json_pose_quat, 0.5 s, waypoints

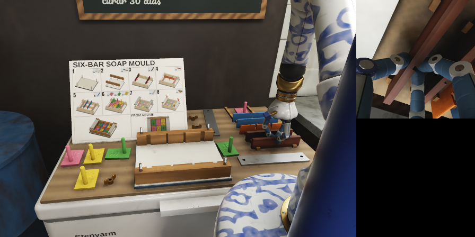R 466 -129 897, 0 0 -100, 100 1 0, 6, tips 0 -15 145, 5 7 142, -5 7 142. Base. Camera -184 301 1336, 88 -11 -46, -12 -99 1
{"arm": {"position": [0.466, -0.129, 0.897], "rotation": [0.001, 0.703, 0.711, 0.000], "gripper": 0.006, "thumb": [0.000, -0.015, 0.145], "index": [0.005, 0.007, 0.142], "middle": [-0.005, 0.007, 0.142]}, "base": [0.000, 0.000, 0.000]}

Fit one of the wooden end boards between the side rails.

{"arm": {"position": [0.466, -0.129, 0.916], "rotation": [0.001, 0.703, 0.711, 0.001], "gripper": 0.022, "thumb": [0.000, 0.014, 0.126], "index": [-0.019, -0.011, 0.119], "middle": [0.020, -0.011, 0.119]}}
